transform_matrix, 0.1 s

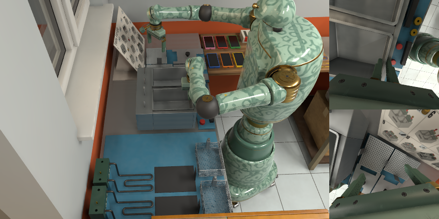R 587 -340 192, 0 0 -100, 70 -71 0, 110. L 392 42 155, 2 0 -100, -100 -7 -2, 13. Base. Camera 490 1076 1226, 3 -66 -75, -100 -3 -1
right matrix: 0.710 0.704 -0.001 0.587 0.704 -0.710 0.003 -0.340 0.001 -0.003 -1.000 0.192; gripper: 0.110
left matrix: 0.066 -0.998 0.016 0.392 -0.998 -0.066 -0.004 0.042 0.005 -0.015 -1.000 0.155; gripper: 0.013
base: 0.000 0.000 0.000

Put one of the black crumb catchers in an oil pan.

left matrix: 0.067 -0.998 0.018 0.393 -0.998 -0.067 -0.004 0.042 0.005 -0.017 -1.000 0.159
